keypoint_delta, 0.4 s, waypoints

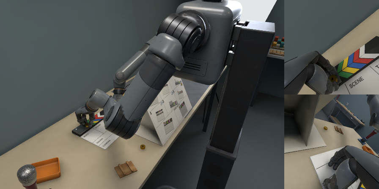R -87 691 957, 0 100 0, 1 0 -100, 34, tips 17 21 124, 26 71 124, 6 72 125, -13 40 66. L -259 673 874, 0 100 -2, 87 0 -50, 16, tips 17 -28 123, 25 -59 125, 6 -60 124, -13 -42 57. Base. Camera 711, 2 49 87, 100 -4 0

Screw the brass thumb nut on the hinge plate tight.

R500506502501500493501500502t499502500i500500500m500499500r500500500 L501502497477500499525501503t501488496i499511496m500507497r500501500 B500500500
